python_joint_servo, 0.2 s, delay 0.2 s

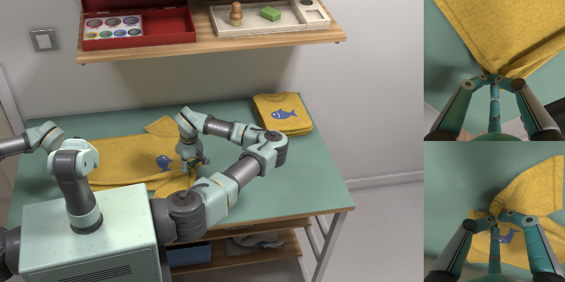R joints 76 59 -82 113 -136 105 116, 459 -311 844, 8 -1 -100, 9 100 0, 4, tips 0 -1 145, 13 7 143, -13 9 145. L joints 87 30 -97 103 -123 89 -47, 494 88 839, 6 -11 -99, -10 -99 11, 1, tips 0 1 145, 1 -9 146, -14 -7 140. Torso joints 314. Base. Camera -563 -117 1993, 69 -19 -70, -25 -97 1
right.servo_j([1.320, 1.032, -1.426, 1.979, -2.367, 1.831, 2.023])
right.gripper.move(0.004)
right.move_thumb(0.000, -0.001, 0.145)
right.move_index(0.013, 0.007, 0.143)
right.move_middle(-0.013, 0.009, 0.145)
left.servo_j([1.510, 0.522, -1.690, 1.806, -2.147, 1.559, -0.826])
left.gripper.move(0.001)
left.move_thumb(0.000, 0.001, 0.145)
left.move_index(0.001, -0.009, 0.146)
left.move_middle(-0.014, -0.007, 0.140)
torso.move(0.314)
base.move(0.000, 0.000, 0.000)

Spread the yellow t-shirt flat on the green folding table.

right.servo_j([1.367, 1.038, -1.408, 1.989, -2.370, 1.857, 2.010])
right.gripper.move(0.017)
right.move_thumb(0.000, 0.021, 0.128)
right.move_index(-0.009, -0.005, 0.128)
right.move_middle(0.016, -0.009, 0.123)
left.servo_j([1.562, 0.538, -1.677, 1.824, -2.150, 1.573, -0.830])
left.gripper.move(0.021)
left.move_thumb(0.000, -0.023, 0.128)
left.move_index(-0.025, 0.015, 0.119)
left.move_middle(0.002, 0.001, 0.131)
